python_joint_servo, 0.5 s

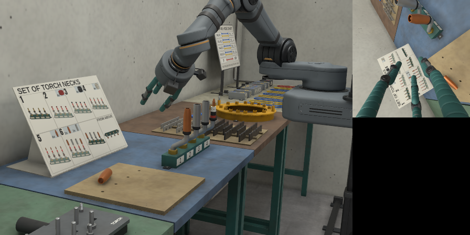R joints -9 -64 47 85 -75 93 -18, 521 299 230, 61 -47 -64, -76 -13 -64, 58. Torso joints 888. Base. Camera -129 1563 475, 40 -89 -21, -91 -42 3
arm.servo_j([-0.159, -1.119, 0.816, 1.476, -1.314, 1.618, -0.312])
arm.gripper.move(0.058)
torso.move(0.888)
base.move(0.000, 0.000, 0.000)

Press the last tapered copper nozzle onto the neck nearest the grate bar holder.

arm.servo_j([-0.208, -0.966, 0.843, 1.364, -1.136, 1.431, -0.715])
